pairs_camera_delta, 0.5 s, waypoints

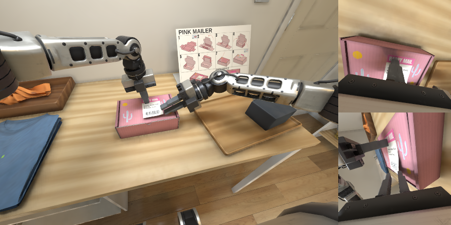R -13 -13 472, -88 44 19, 43 56 71, 19. L -95 -51 532, 13 67 74, 97 -24 4, 0. Base. Head -13 46. Camera 1229, 0 -70 -72

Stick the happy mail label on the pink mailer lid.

R: position x=+66 y=-41 z=-9 grip=+20 | L: position x=+20 y=+15 z=-23 rotation rx=-2.0 ry=-5.2 rz=+5.0 grip=+16 | base forward=+0 left=+0 turn_left=+0.0
